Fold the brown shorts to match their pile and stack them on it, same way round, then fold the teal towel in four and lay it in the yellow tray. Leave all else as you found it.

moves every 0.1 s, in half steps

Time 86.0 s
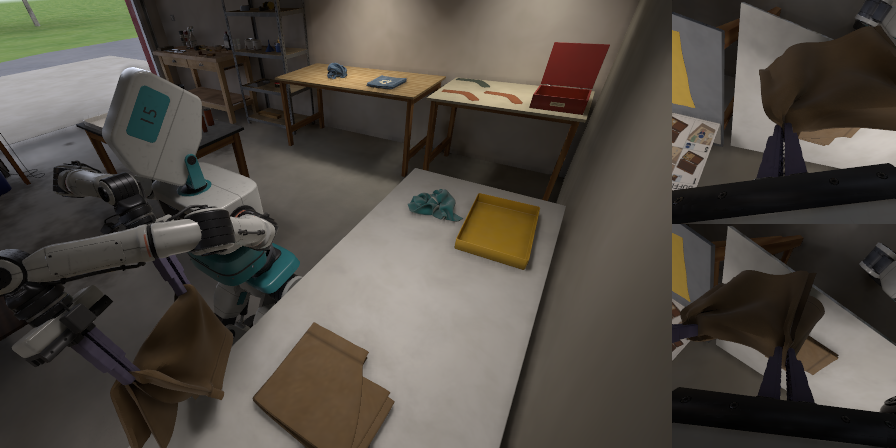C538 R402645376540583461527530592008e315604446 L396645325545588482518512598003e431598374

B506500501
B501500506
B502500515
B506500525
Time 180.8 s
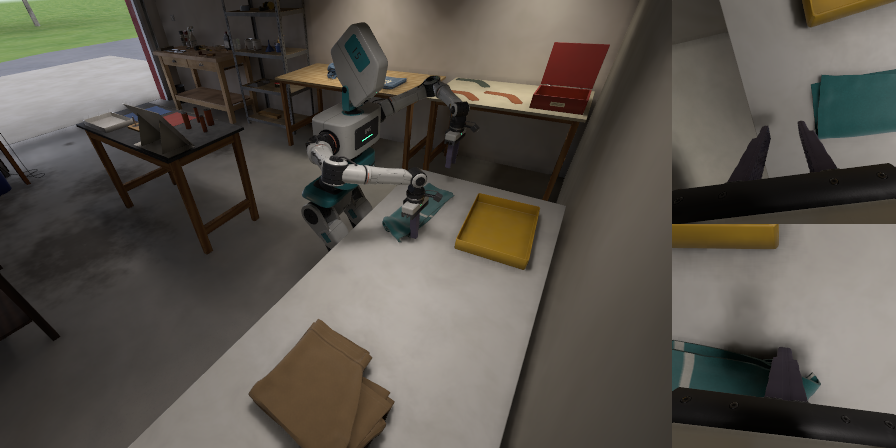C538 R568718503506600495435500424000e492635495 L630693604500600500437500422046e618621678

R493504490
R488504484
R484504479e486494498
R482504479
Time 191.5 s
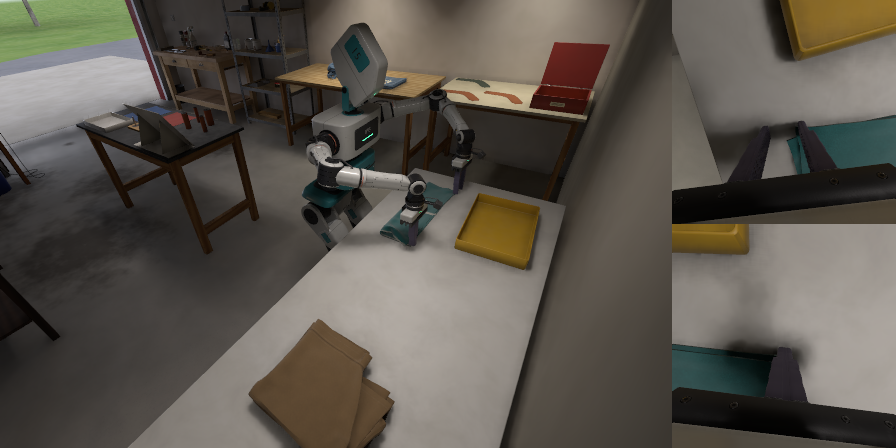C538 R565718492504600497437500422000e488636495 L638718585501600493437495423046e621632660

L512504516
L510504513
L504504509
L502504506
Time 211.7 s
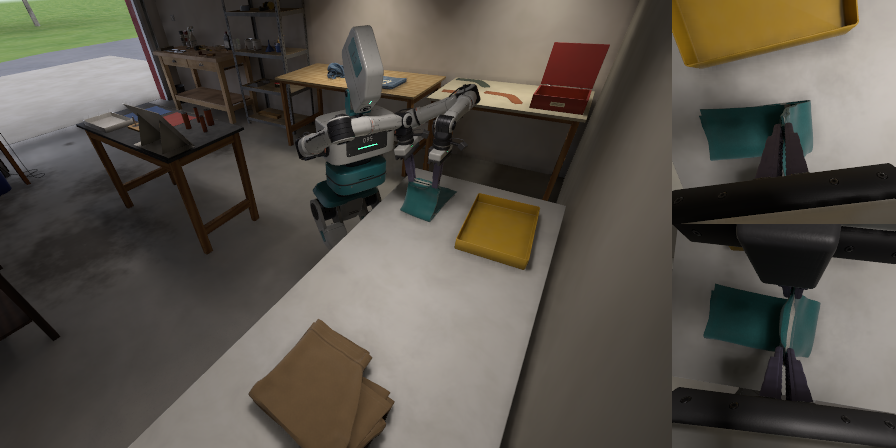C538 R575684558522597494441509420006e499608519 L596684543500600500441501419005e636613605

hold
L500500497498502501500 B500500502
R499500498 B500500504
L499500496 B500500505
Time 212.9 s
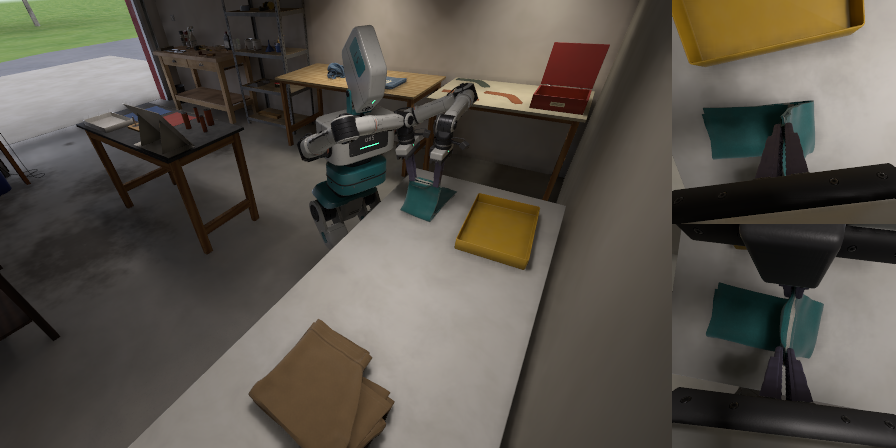C538 R576684559522597495443509418006e502607517 L597684544500600501443501418005e635612608

R489500488500506500500 L487498482498506501500e489492486 B500500516
R488500487500506500500 L487500482499506498500 B500500518
R486500485500506500500 L486500481499506498500 B500500519
R488500484501506502500 L486500478500506500500 B500500520
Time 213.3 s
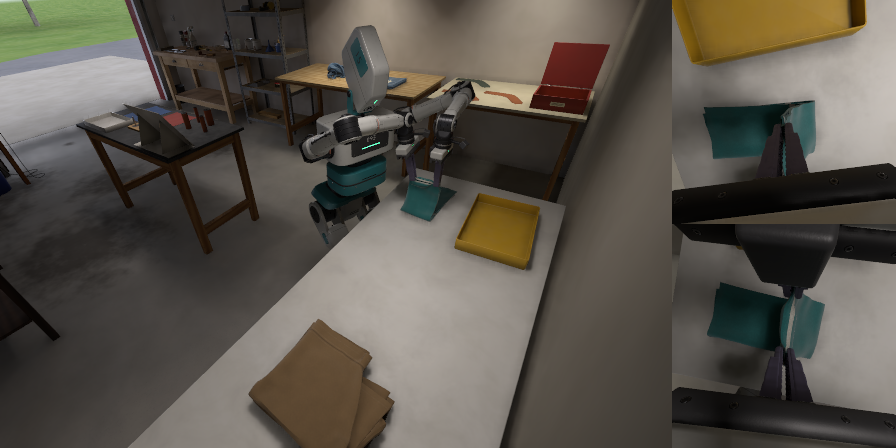C538 R576684560523597495444509418006e504607515 L598684545500600500443501418005e632611611

R487500482500508503500 L485500476498508501500 B500500520
R484500482498508501500 L482500476498508501500 B500500521
R484500482500508500500 L481500474500508500500 B500500522
R484500482500508500500 L481500474499508498500 B500500522
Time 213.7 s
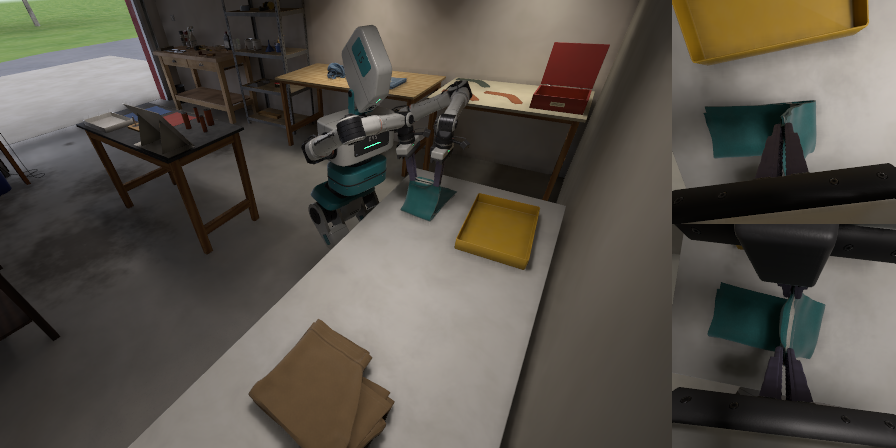C538 R576684560522597495444509418006e507606512 L598684546500600501443501418005e630611613

R484500482501508502500 L481500472499508498500 B500500523
R486500481501508502500 L481498472498508501500 B500500524
R483500480500508500500 L479500473498510501500 B500500524
R482500479500510500500 L478502471500510500500 B500500524
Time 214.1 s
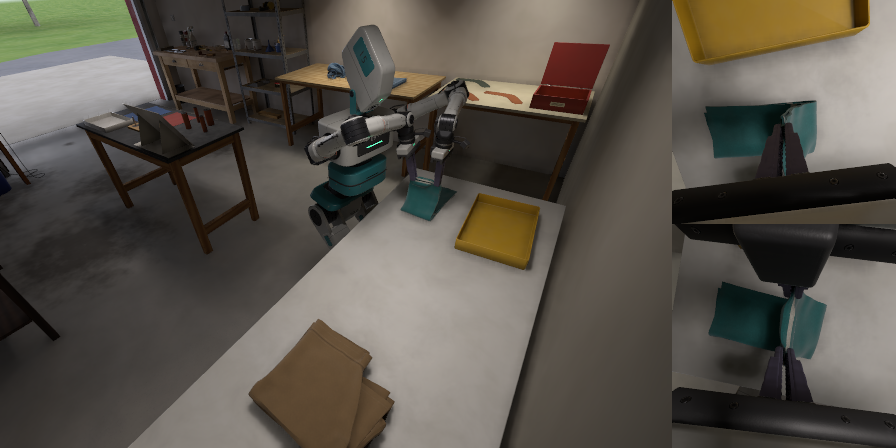C538 R577684561523597496445509417006e511606510 L599684546500600501444500417005e627611615

R482500479500510500500 L477500470499510498500 B500500524
R482500479498510501500 L477500470497508500500 B500500524
R483500478498510501500e480490493 L480500470498508501500 B500500524
R483500478501510502500 L480500470500510500500 B500500525
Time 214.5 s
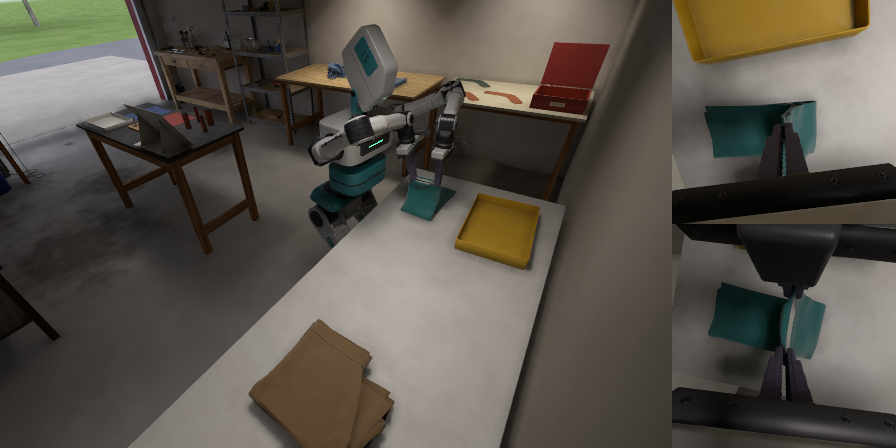C538 R577684561523597495444509418006e514605507 L599684546500600501444500417005e624611616

R482500479501510502500 L477500470500510500500 B500500525
R482500479500508500500 L477500470499510498500 B500500524
R482500479498508501500 L478500471497510500500 B500500523
R480500477498510501500 L478500471498510501500 B500500523
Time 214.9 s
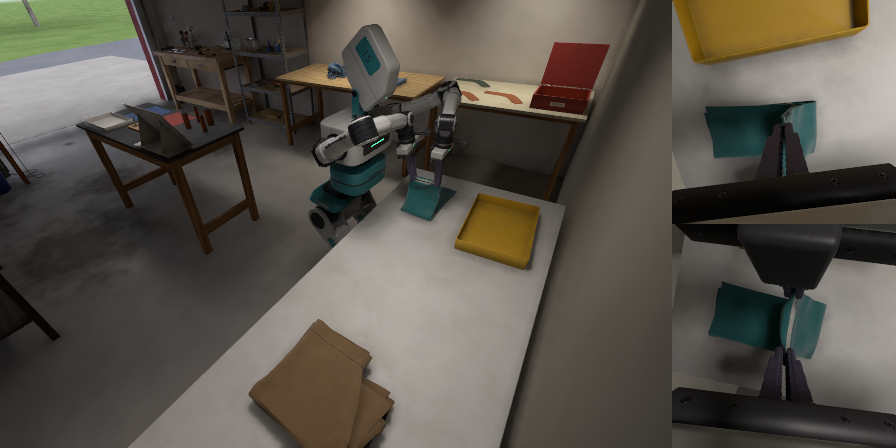C538 R577684561522597495444509417006e517605505 L598684546500600500444500417005e620612617

R483500478500510500500 L480500470500508500500 B500500523
R484500479501510502500 L480500470500508500500 B500500522
R483500480501508502500 L478498471498510501500 B500500521
R483500480500508500500 L479500473497510500500 B500500520
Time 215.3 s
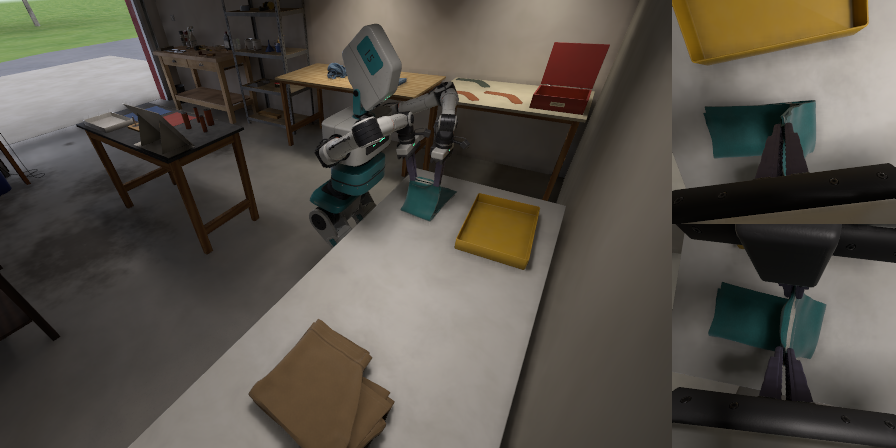C538 R577684560523597496444509418006e520605502 L598684546500600500443500418005e617613618

R483500480498508501500 L481500474499508498500 B500500520
R484500482498508501500 L482500473500508500500 B500500519
R487500482500508500500e481494492 L483500475500508500500 B500500518
R487500482501508502500 L483500478499506498500 B500500516
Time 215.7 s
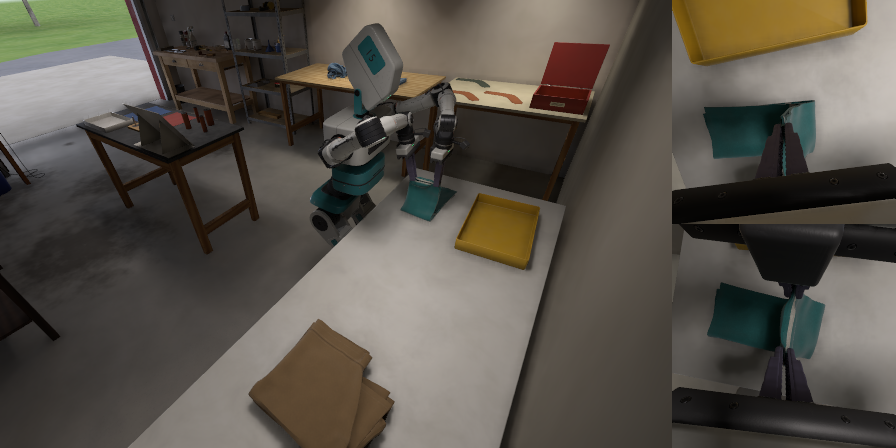C538 R576684560523597495444509418006e522604501 L598684545500600501443501418005e613613618

R485500484501508502500 L483500478497506500500 B500500515
R486500485500506500500 L484500479498506501500 B500500515
R489500486498506501500 L487500480500506500500 B500500514
R490500487498506501500 L488500481500506500500 B500500512
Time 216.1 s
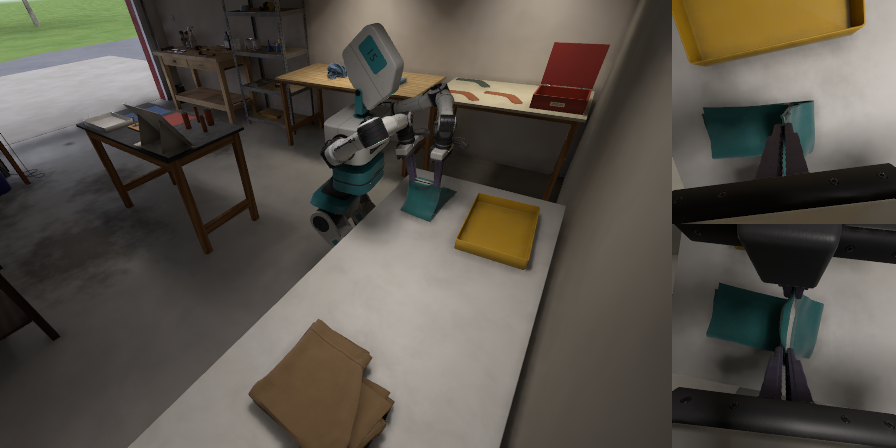C538 R576684560522597495443509418006e524604499 L597684544500600501443501418005e610614618

R489500488500504500500 L488500484500506500500 B500500510
R489500488500504500500 L488500484499506498500 B500500509
R491500492501504502500 L489500486 B500500508
R492500493501504502500 L492500489498504501500 B500500507
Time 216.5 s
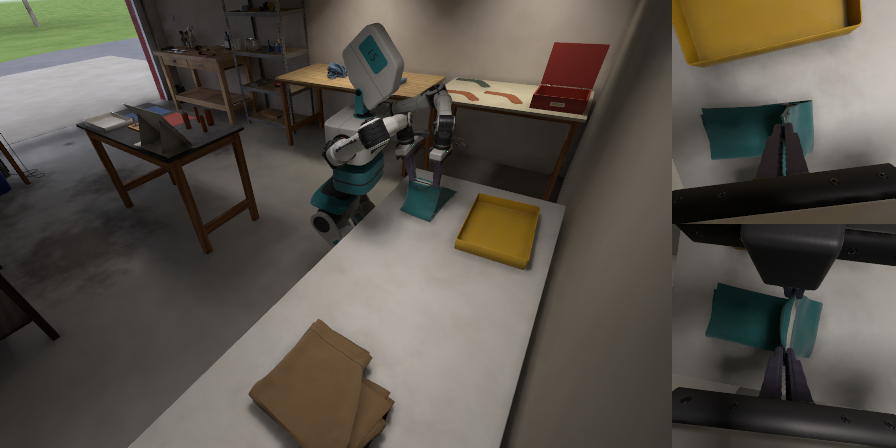C538 R575684559522597495442509419006e525605498 L597684544500600500442501419005e608615617

R494500492500504500500 L494500489 B500500505
R495500494 L496500491500502500500 B500500503
R495500496498502501500 L495500494 B500500502
R496500498 L496500495499502498500
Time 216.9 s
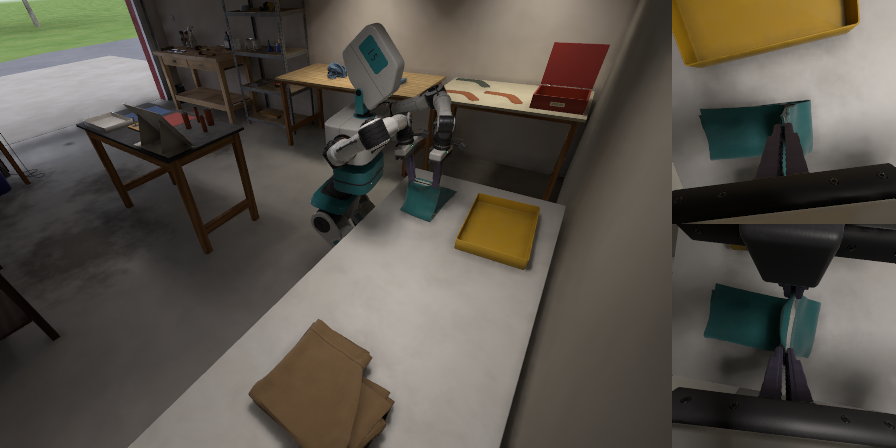C538 R575684558522597494441509419006e525605497 L596684543500600501441501419005e607615617

R499500498 L499500496
R498500497 L499500496
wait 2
L500500500
hold
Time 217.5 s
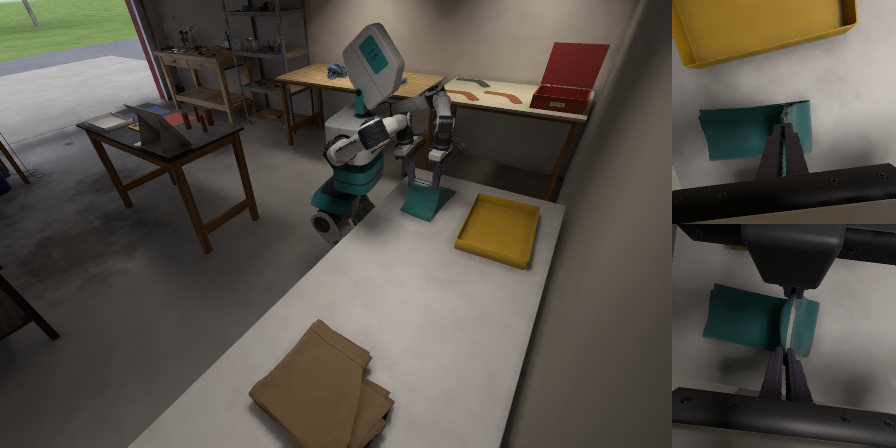C538 R575684558522597494441508419006e525605497 L596684542500600500441501419005e607615616

hold
R500500500 L500500500
R502500503 L502500503
R508500511 L508500511
R515502524498500501500 L517502522
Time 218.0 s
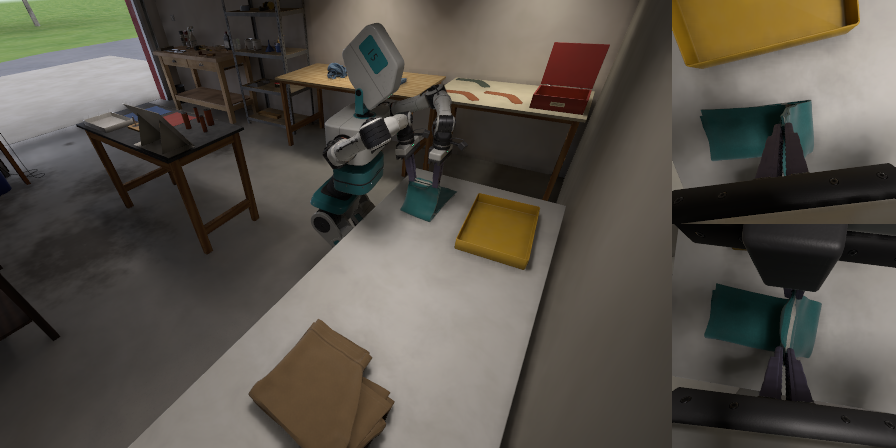C538 R576684560522597494441508419006e526605498 L597684544501600500441501419005e607615617

R525504536 L527504535
R534506545498500501500 L534506545
R536510548497500502500 L536508548
R535512549 L536512548
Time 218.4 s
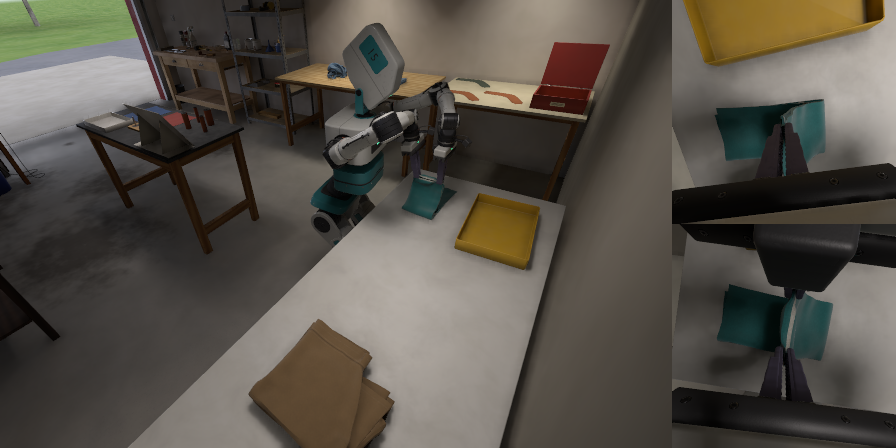C538 R583686569520598492441505419006e537603507 L604686554500600500441500419005e613615627

R533514547498500501500e544496552 L535514546
R534518545498500501500e541500551 L537516545
R535520546498500501500e541506551 L537518545
R533522547498500501500 L534522545
